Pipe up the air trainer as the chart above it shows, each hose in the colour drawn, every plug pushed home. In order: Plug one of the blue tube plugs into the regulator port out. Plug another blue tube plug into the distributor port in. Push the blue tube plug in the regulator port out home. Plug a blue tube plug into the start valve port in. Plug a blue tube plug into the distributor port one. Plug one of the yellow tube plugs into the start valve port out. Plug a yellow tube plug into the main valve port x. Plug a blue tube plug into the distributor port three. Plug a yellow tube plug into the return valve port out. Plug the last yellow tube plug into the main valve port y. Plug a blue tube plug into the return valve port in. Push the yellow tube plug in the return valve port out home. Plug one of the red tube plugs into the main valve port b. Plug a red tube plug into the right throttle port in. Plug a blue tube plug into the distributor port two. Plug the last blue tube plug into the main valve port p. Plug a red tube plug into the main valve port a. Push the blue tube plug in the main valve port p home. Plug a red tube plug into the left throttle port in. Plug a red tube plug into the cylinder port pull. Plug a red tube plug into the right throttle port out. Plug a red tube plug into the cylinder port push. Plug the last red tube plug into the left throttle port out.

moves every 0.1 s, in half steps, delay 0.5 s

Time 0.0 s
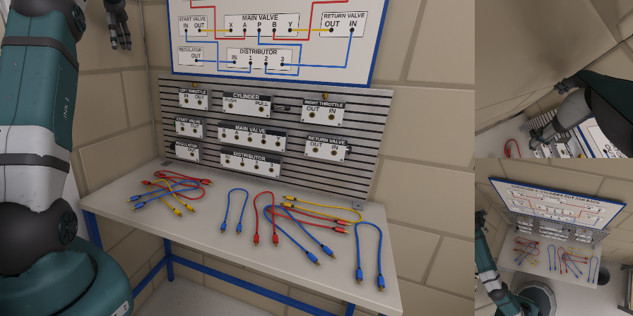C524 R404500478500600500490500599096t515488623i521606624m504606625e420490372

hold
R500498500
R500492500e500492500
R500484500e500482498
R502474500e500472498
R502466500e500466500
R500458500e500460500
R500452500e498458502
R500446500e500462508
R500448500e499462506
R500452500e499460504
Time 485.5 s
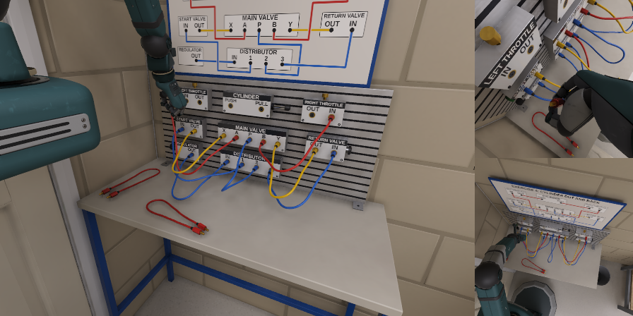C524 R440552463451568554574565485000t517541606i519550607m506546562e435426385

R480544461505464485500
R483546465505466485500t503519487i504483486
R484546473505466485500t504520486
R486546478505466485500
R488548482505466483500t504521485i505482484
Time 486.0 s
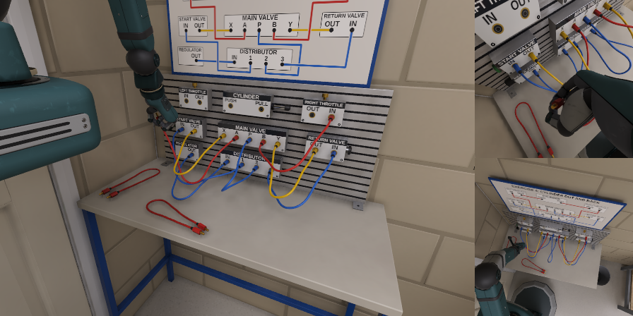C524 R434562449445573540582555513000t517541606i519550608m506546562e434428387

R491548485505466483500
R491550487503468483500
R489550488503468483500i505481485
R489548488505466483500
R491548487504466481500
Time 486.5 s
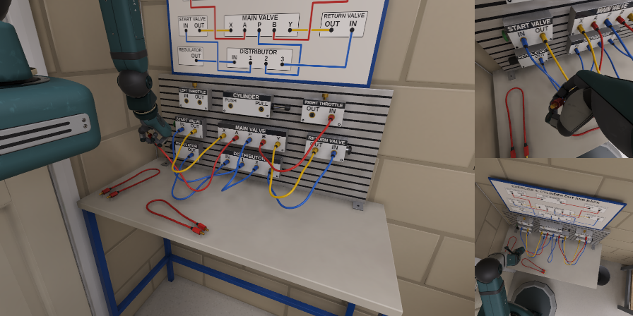C524 R430573441445579527582543538000t517541606i520550608m506546562e433435393

R494552489506468480500
R495554495508468480500
R500560500510470480500
R503550504509478484500
R502528502507490493500
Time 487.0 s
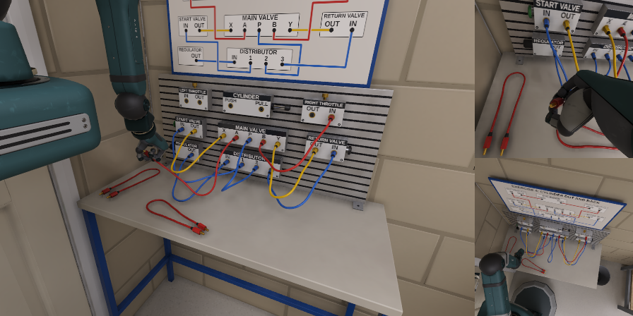C524 R428586437452587514572529563000t517541606i519550608m506546562e433446400

hold
hold
R500500500500500500500
hold
R502512502501494496500
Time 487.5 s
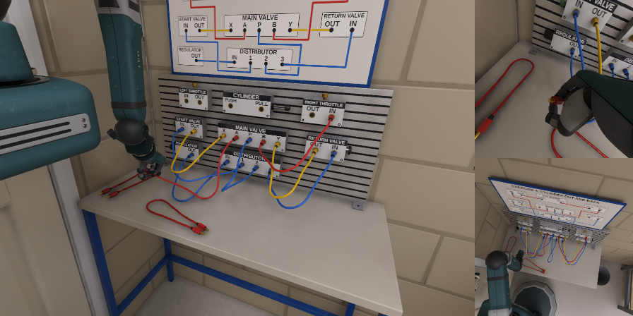C524 R428601436465593509556513582000t517541606i519550608m506546562e433461405

R507530503504486489500
R509542506505482485500
R510546508507482484500
R509542506505484487500
R507536503504488489500
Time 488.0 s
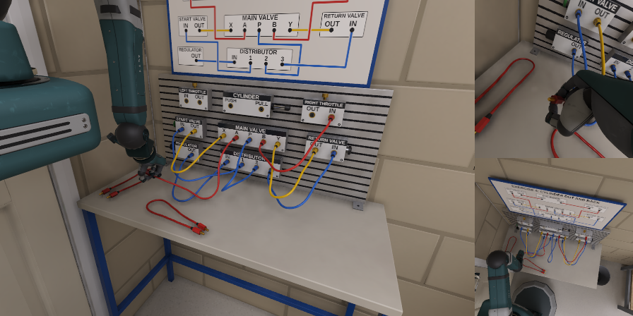C524 R428603436467594510554510584000t517541606i519550608m506546562e433463406

R504528501
R502524500
R500516500500500500500t503516489i503486488m500499502
Rt501502496i500502496m500499506
R498502498t500487500i498518500m500498508
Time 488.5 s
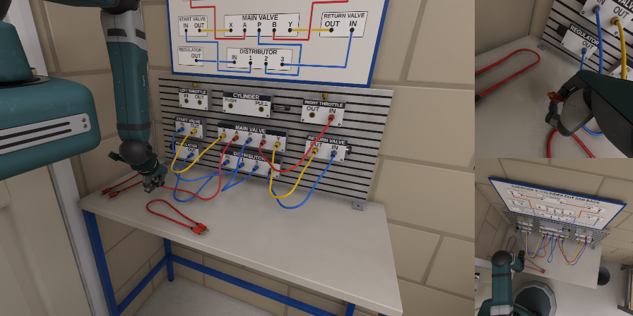C524 R431614438477597510542501591000t517541607i519550608m506546562e434475408

Rt499482501i497519500m500500506
Rt499483502i497521501m500500505
R500500500t500490501i498515499m500500505
Rt500496500i499511499m500500507
Rm499500507
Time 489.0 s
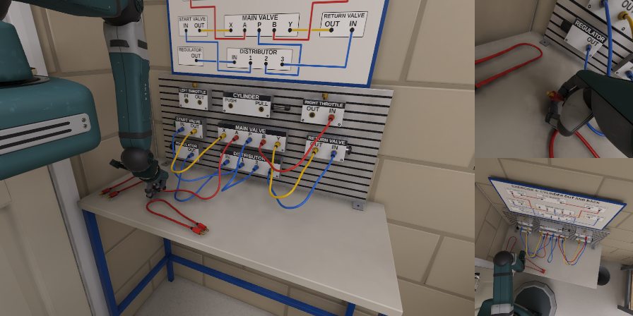C524 R431617438478597510541500591000t517540605i519554606m506544567e434479408

Ri500501499
Ri500498499
Ri500496499m500499500
Ri500495500m500500499
Ri500495500m500500498
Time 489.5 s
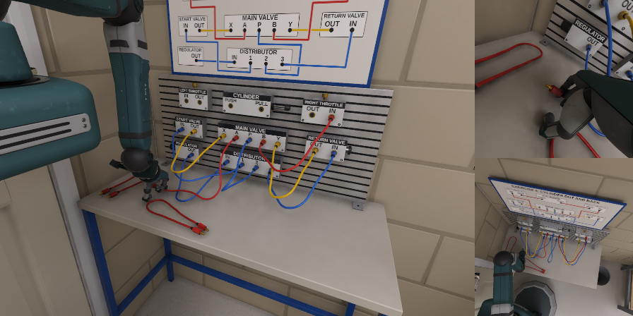C524 R431617438478597510541500591023t517522607i516578607m506544575e434479408

Ri500494500
Ri500494499m500500499
R498500500
Ri500495498m500501500
hold
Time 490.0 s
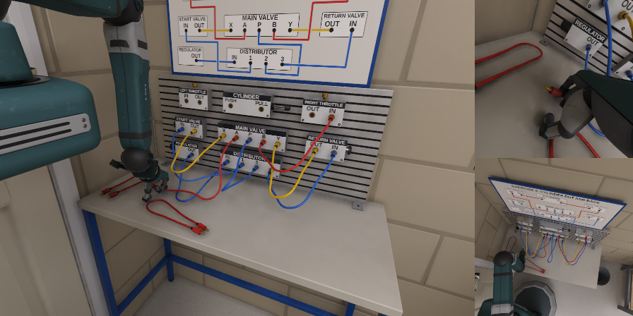C524 R431617438478597510541500591023t516522607i516576608m506543576e434479408

R498500500
Ri500496498
hold
R498498500t500495500i500501499
R498486498i500503499m501502501
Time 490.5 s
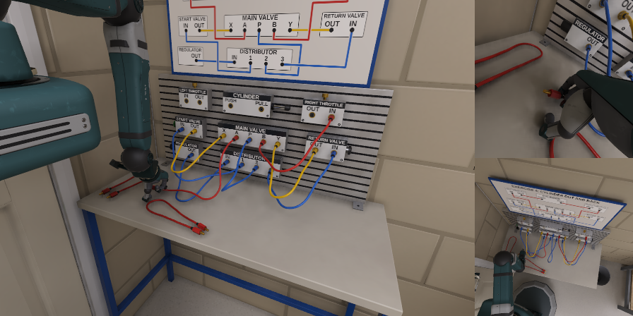C524 R431617438478597510541500591020t516522607i516573608m506543574e434479408

R497478496t499493502i499507501
R497480496t499494503i498507502
R497488496t499495504i498508506
R497494496t500493511i498517517
Rt499489515i500512516m499499500
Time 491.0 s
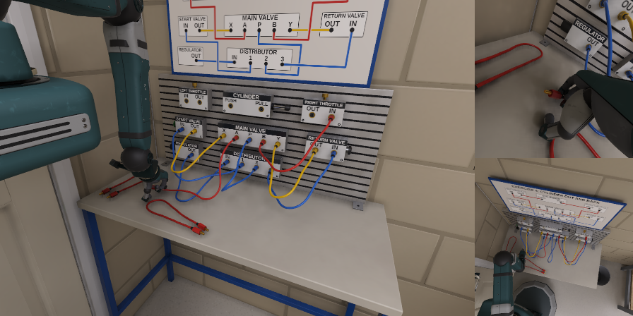C524 R431616438478597510541500591025t516519607i516574607m506543574e434478408

Rt500491512i502504509
Rt503494506i502497501
Rt501500501
Rt501499500
Rt498499500
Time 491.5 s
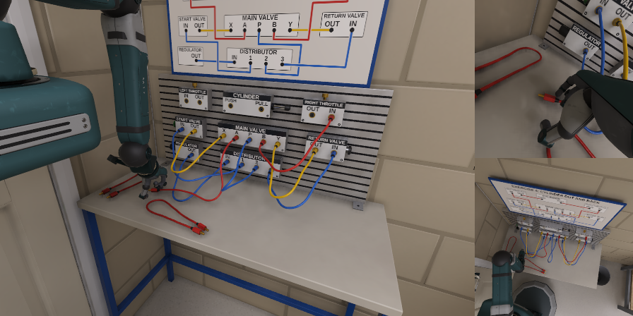C524 R430613437478597510541500591046t516508619i513594624m507545575e434475408

hold
hold
R509494523498488490500t500502498i500495495
R516490540496480482500t500506493i500491487
R513490532497484486500t500511486i500488483
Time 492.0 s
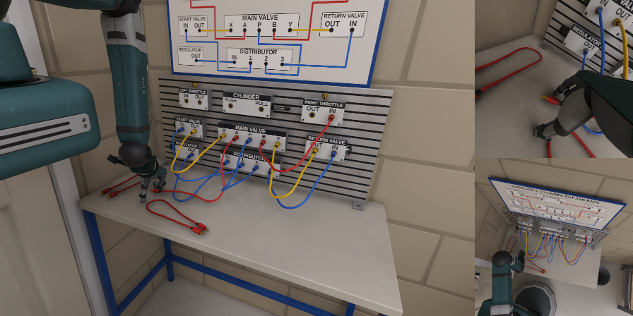C524 R430613437478597510541500591049t517503624i515591625m506544575e434475408

R506496511t500511484i501490487
Rt501511488i501490494
Rt501512494i501490499
Rt501510498i501495500
Rt500503500i501495500
hold
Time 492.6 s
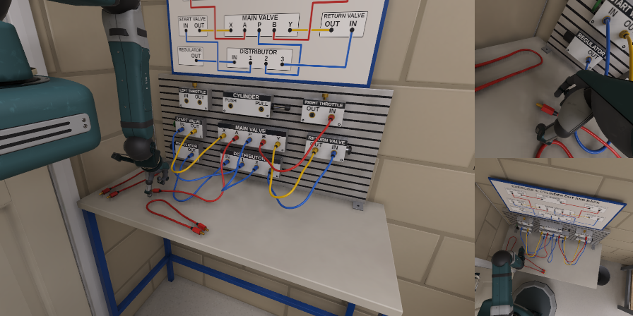C524 R433612442485599506531499595035t516511615i516579611m506544575e435472408

Rt500499500
Rt501502500
Rt501503500
Rt500501499i500498499
Rt500505498i501494498m500500498
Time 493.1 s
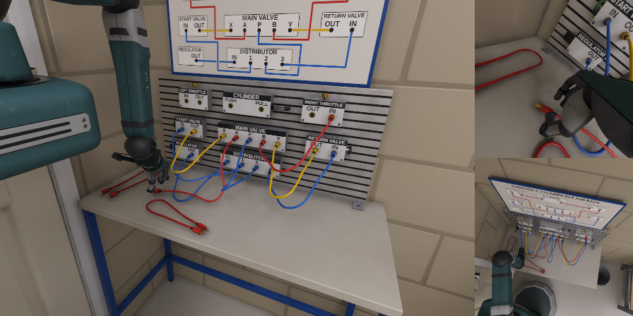C524 R433612442485599506532499595017t517524607i517569608m506544575e435472408

Rt500502499i500498499m500500499
Rt500506498i500496498m500500498
Rt500500501i499503501m500500501
Rt500499501
R500502500
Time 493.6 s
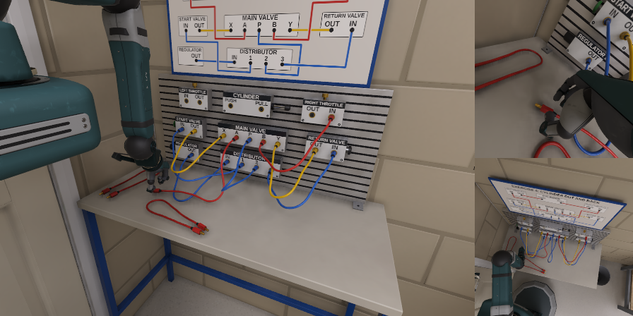C524 R433612442485599506532499595015t517525607i518566608m506544574e435472408

R500508500
R500514500498500500500
R500518500
R500520500
R500518498
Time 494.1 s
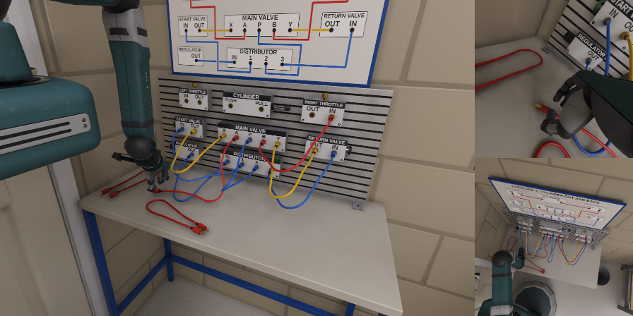C524 R433612442485599506532499595011t517528606i517566607m506544574e435473408

R500516498
R500510500
hold
hold
Rt500505500i500495500
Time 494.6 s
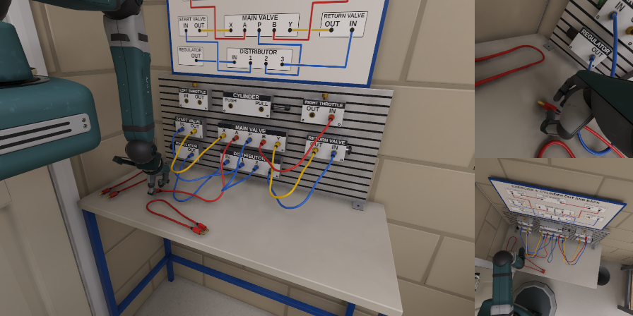C524 R433616442485599505532500595012t517528606i517566608m506544574e435477408

hold
hold
Ri500495500
Rt500501500i500495500
Rt500501500i500495500
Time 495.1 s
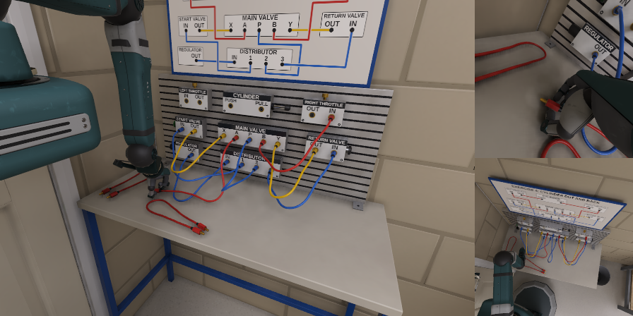C524 R433617442485599506532499595012t517528606i517566608m506544574e435478408

Rt501501499i501497498
Rt501510495i502490494m500500498
Rt502517490i503484489m500500497
Rt502518489i504483488m500500497
Rt503519490i504482488m500500497
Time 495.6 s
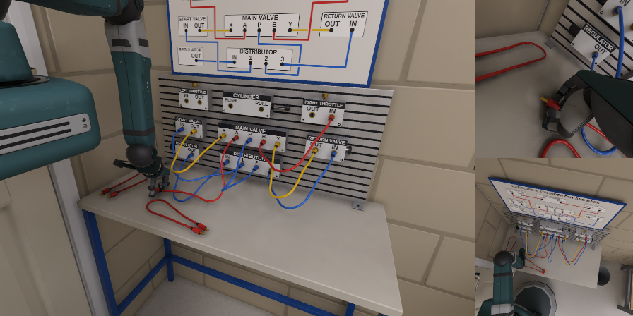C524 R433617442485599506532499595004t517532607i518559609m506544574e435478408

Rm500500497
Rt502517492m500500497
Ri504481488m500500497
hold
R500498500m500500497
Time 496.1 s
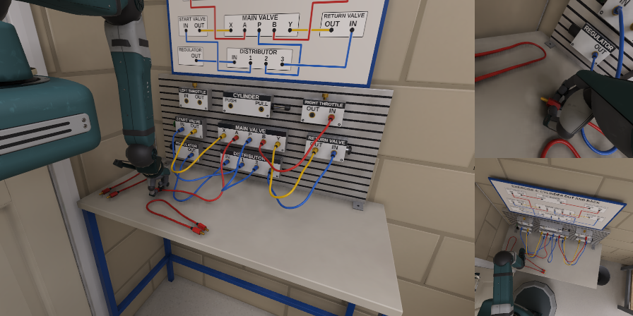C524 R433617442485599506532499595000t518536604i519557607m506544571e435478408

R502478500498504502500
R501454494497510507500m500500497
R503436475496518513500
R507432454497528517500
R509430443496532521500t503517491i504481486m500501499
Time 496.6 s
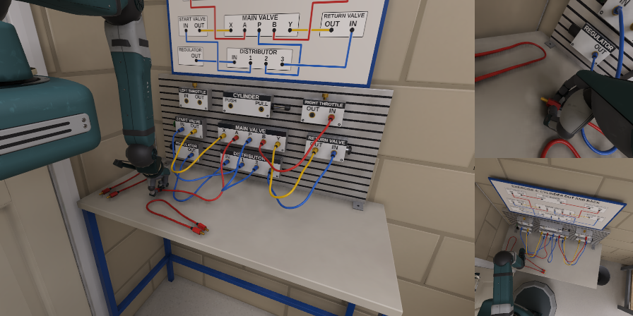C524 R433617442485599506532499595000t517536605i519557608m506544566e435478408

R507432442496534521500
R507432442496534521500
R507432442496534519500
R504430448496532519500
R502426461496532519500
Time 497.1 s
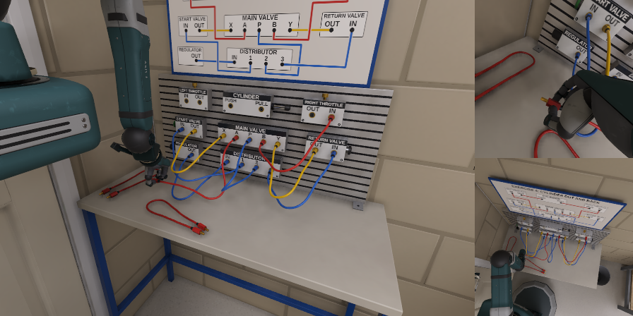C524 R434602434474596507548506587000t517536605i519557608m506544563e437462405

R496416480494532522500
R492406500494532522500
R485400519494530522500
R482402534496528521500
R484408544496528519500
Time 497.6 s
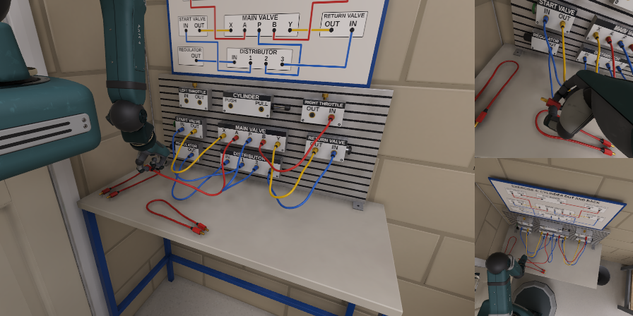C524 R434585422461591514568518571000t517536605i519557608m506545563e439447399

R489420549494530520500
R496440552494532520500
R505460554494534520500
R511478555495534517500
R515490554495534515500
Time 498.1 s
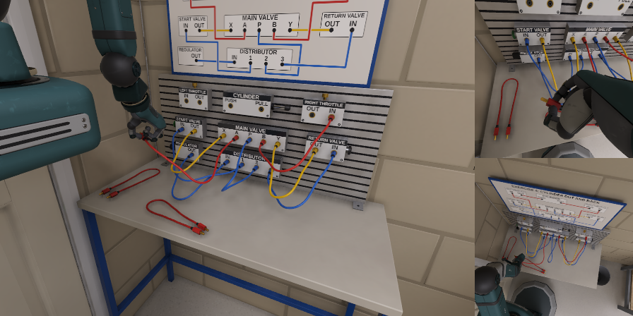C524 R431560425449583523580535549000t517536605i519557608m506545563e434423383

R519498553495534515500
R521500555495536515500
R523502555495536515500
R523502555495536513500
R523504555495536513500t504516492i505481485
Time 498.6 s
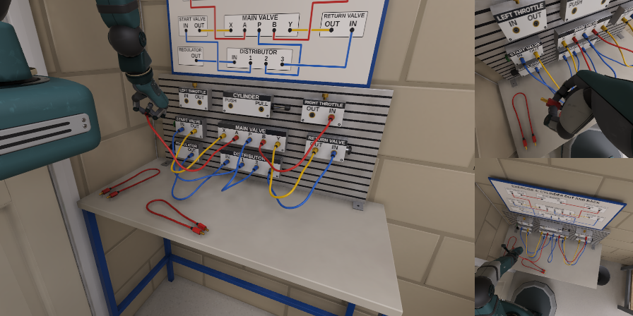C524 R432548440444575536583552520000t517536605i519557608m506545563e432416374

R524502556496536513500
R524502558496536513500
R524502560494534511500
R524502560496526509500
R526500560499516504500
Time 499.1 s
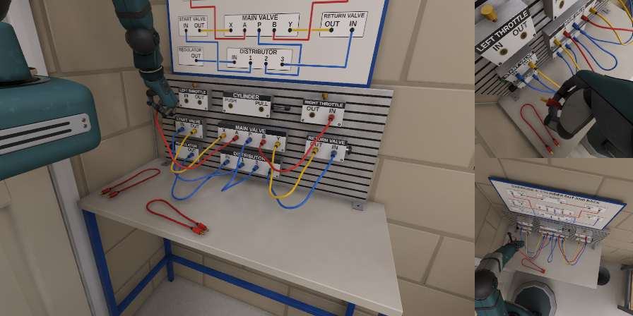C524 R437548456449570550577564490000t517536605i519557608m506545563e433421380

R525500556
R524500548
R514500530
R506498511500500500500
R502498500
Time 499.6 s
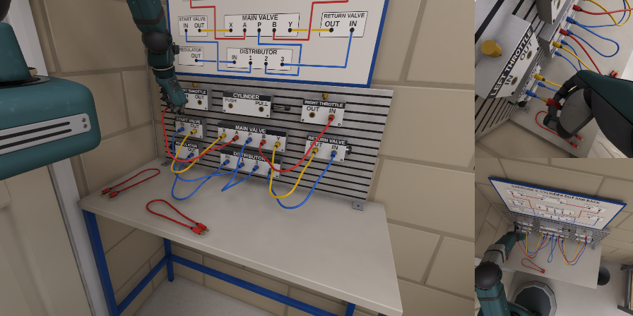C524 R444549472457567560566569470000t518536605i518557608m506545563e435429388

hold
hold
hold
hold
hold
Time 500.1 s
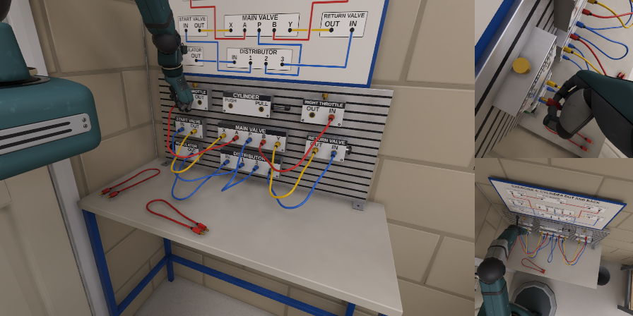C524 R447549478457567560565569469000t518536605i518557608m506545563e437433391

hold
hold
hold
hold
hold
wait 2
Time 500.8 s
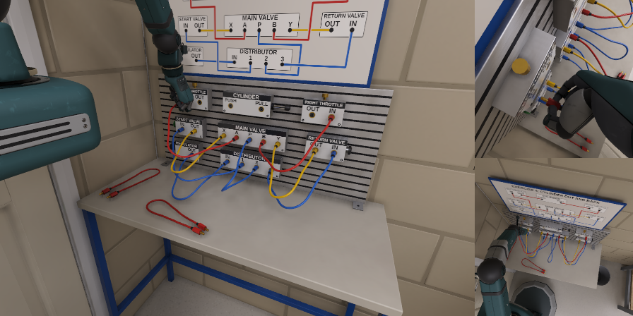C524 R447549478457567560566569469000t518536605i518557608m506545563e437433391

hold
hold
Rt502516493i505481485
hold
hold
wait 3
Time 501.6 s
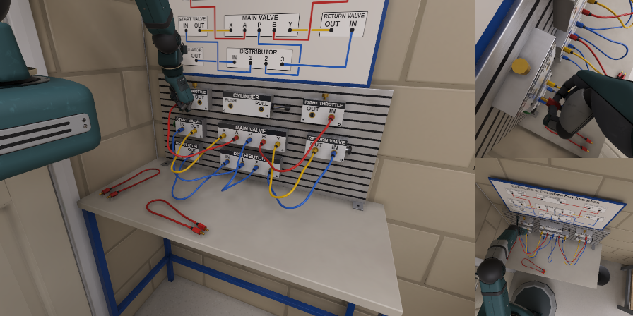C524 R447549478457567560566569469000t518536605i518557608m506545563e437433391

hold
hold
hold
hold
hold
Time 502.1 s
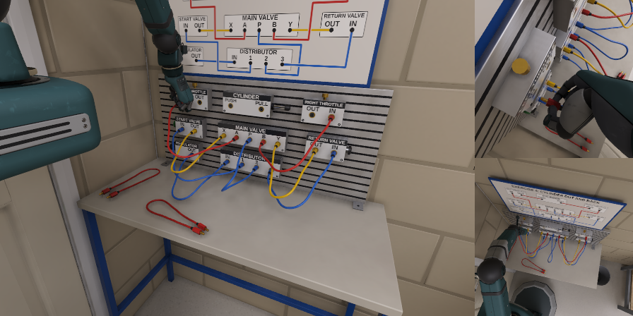C524 R447549478457567560566569469000t518536605i519557608m506545563e437433391

hold
hold
hold
hold
hold
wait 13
